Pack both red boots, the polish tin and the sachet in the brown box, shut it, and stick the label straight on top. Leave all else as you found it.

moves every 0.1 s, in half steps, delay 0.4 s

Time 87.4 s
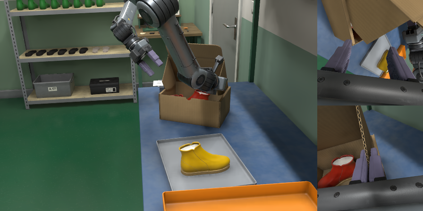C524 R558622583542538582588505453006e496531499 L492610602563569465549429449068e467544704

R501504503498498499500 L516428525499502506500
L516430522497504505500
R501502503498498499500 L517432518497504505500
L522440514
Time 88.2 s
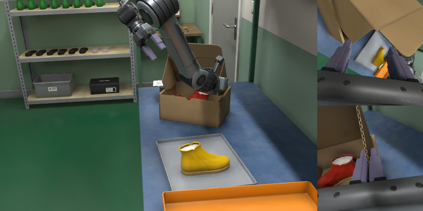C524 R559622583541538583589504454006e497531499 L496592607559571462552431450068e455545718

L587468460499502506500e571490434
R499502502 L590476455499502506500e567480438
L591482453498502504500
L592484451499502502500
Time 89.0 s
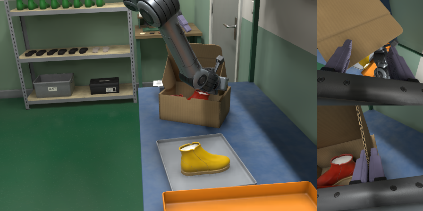C524 R559622583540538583590503455006e497531499 L524575598553574458555433450068e469546698

L523528449501492498500
L502540454500488500500
L493552462498484499500
L493564471499484497500
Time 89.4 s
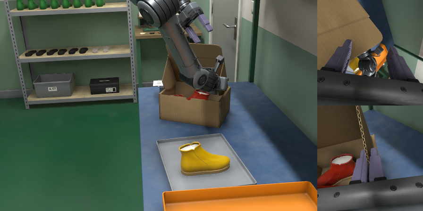C524 R559622583540538583590503456006e497531499 L543574587552574458556433451068e478541685

L496570486502484496500
L501570503503484495500
L506566519504484493500
L509562530506486489500
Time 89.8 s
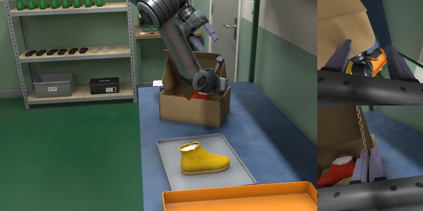C524 R559622583540537584589504455006e497532500 L545581577555575463560434455068e479542675

L508550532506488489500
L507536529505492491500
R499500502498500499500 L505524521504498497500
R499500497499500497500 L501514514502504501500
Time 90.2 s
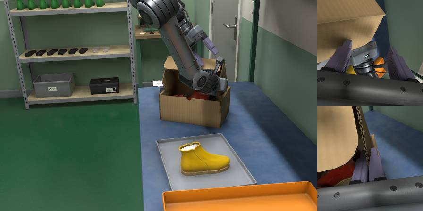C524 R559622582540537584589504455006e497532500 L546596578563573473562432461067e478544674

R499502493502498496500 L494498503500514504500
R499504493503498495500 L486486492499524506500
R499506493504500497500 L481470485496528507500
R500506496505500498500 L478458486496530507500
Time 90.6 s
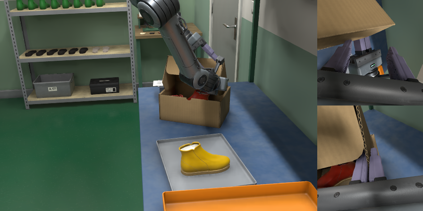C524 R559622583540538583589504455006e497532500 L546600580567571476561430463067e478544675

R499506497505500498500 L476450498497530505500
R499504497504502500500 L475448516496530503500
R500504500504502500500 L484466548494530499500
L496490575493530496500
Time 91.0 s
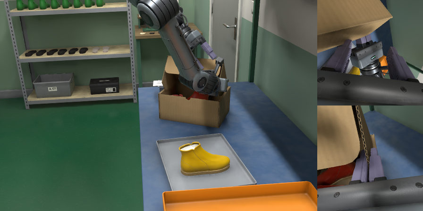C524 R559623583540536584590502457006e496533501 L544597577559573465558432456068e478544678

R502502501503500499500 L504512590493528496500
R502502501 L507524592493528496500
L506538587495528497500
L506548582493528496500e475488555
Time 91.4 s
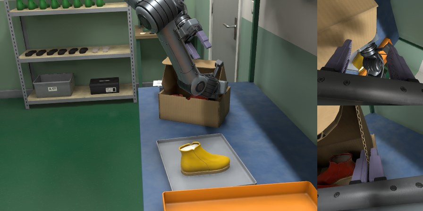C524 R558624582540533585590502457006e495536502 L539587581548572450549431446068e477541688

L504562573493530496500
L502574564493530496500
L499582554493532496500
L498580551493530496500
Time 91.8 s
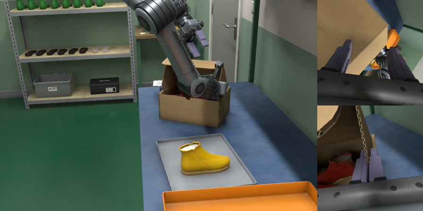C524 R559624582540532586590502457006e495536502 L540592601538568438534427441068e471539706

L500566543493526496500
L500552534495520497500
L500530518496512498500
hold
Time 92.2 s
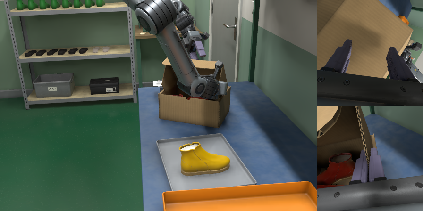C524 R559624582540532586590502457006e495537502 L541608615523564427518423439068e468538710

hold
hold
L503522495
L505544487499500502500
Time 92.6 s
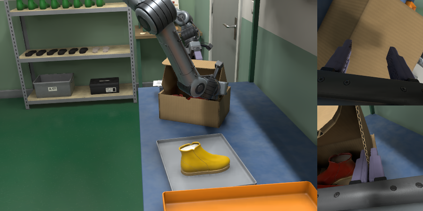C524 R559624582540532586590502457006e495537502 L541619622513560421506420440068e471539705

L502544483
L502530488
L503516495500500500500
hold
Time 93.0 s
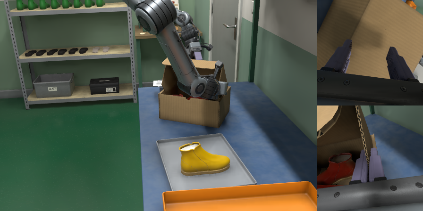C524 R559624582540532586590502457006e495536502 L541621622513560421507420440068e471540704

L500500500
hold
R500500500500502500512
L500500500501500498500
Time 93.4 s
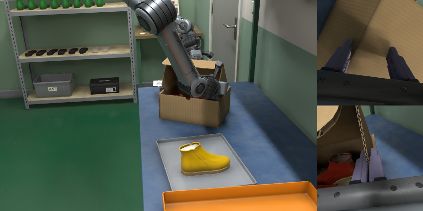C524 R559624582540532586590502457006e495537502 L541628619512559421507420441068e473542696

L500500500504500497500
L498502499
R497498496 L498502499503500499500
R488490476 L499502497504500500500
R474480450 L499502497505500498500
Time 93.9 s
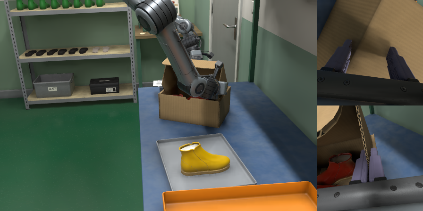C524 R559624582541532586590502457006e495536502 L541628619513560421507420441068e473542697

R463466433498500504500
R457454432495502504500
R455440444491506504500 L497502496
R451432460487508507500
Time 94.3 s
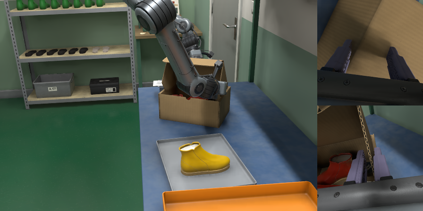C524 R557622579541532585590502456018e493533497 L542628619513562423506422438068e473542698

R449428482485508508500
R444430502485508508500
R441440530485506508500
R443452551486506509500
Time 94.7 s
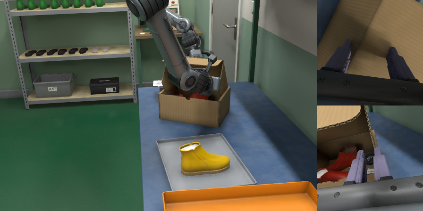C524 R549613566542536583589502454018e488522485 L542628619514562423506422438068e473542698

R445460566487506507500e499486497
R445464568488504505500e512492504
R456472558488502505500
R466480543491502504500
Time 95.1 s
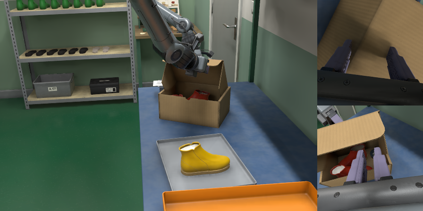C524 R537598566545548575585501448018e477507473 L541628619514562423506422438068e473542698

R481488524
hold
hold
hold
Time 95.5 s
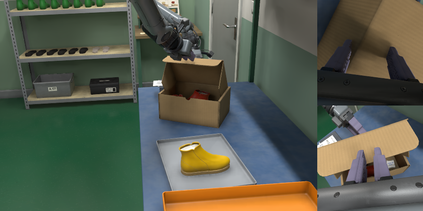C524 R526591580545557568583500445018e479505473 L541628619514562423506422438068e473542698

hold
R504514514 L499502497494502503500
R509530525500502500500 L497502496487502507500
R504552514504502497500 L499502497495502502500
R497570494510500494500 L499502497506500497500
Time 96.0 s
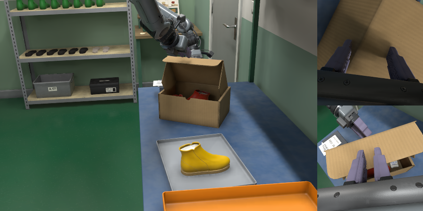C524 R523589583545559567583500444018e480506474 L541628619514562423506422438068e473542698

R497568494510500494500 L497502496509500496500
R503552506508500493500 L498500499506500497500
R506544514508500493500e522538532 L501500498506500497500
R505546512507500495500 L499502497511500497500
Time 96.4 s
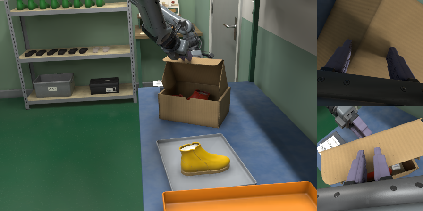C524 R525595587546558567583500444018e485510478 L541628619511559420507419442068e473543696

R503550504507500495500 L498504495520500492500
R497554494507500495500 L497506494527500487500
R495556488 L497506494530500486500
R497550489504502497500 L495510493529500488500
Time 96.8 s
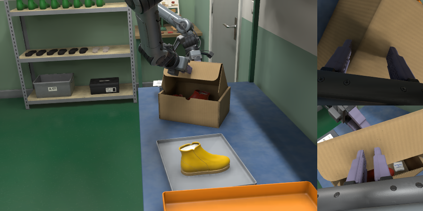C524 R525609587549549572583500444018e489522486 L541629618513564424504423436068e473542697

R498542487 L494512490526500489500
R494534490 L493514492521500491500
R498526492 L495512493517502493500
R498522492 L494510494514502494500
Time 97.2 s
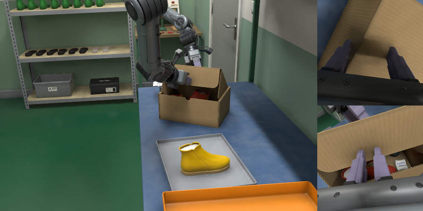C524 R524619586550545574583500444018e488528489 L541629618519574436499435424068e473540699

R499512497 L496510495
L496508495504500500500
hold
hold
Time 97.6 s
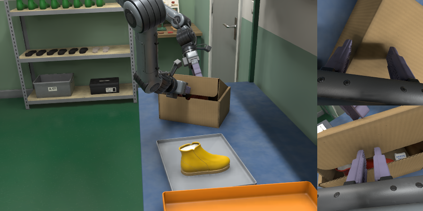C524 R523627583551544574583500444018e487534492 L541630617525582448495448415068e475539699

R499498497 L493510496508502498500
R496496491 L493514496514502494500
R492492480 L491516495517500493500
R487486473 L493516496519500494500
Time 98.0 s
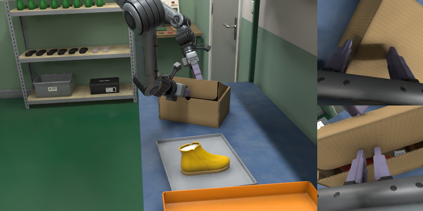C524 R523629582551544574583500444018e487535492 L540630617527583452494451413068e475539698

R483474464e479474464 L493518496518502496500
R480466453e472464455 L495518497514502494500
R479458450 L495518497512500495500
R479452455 L496518500510500498500
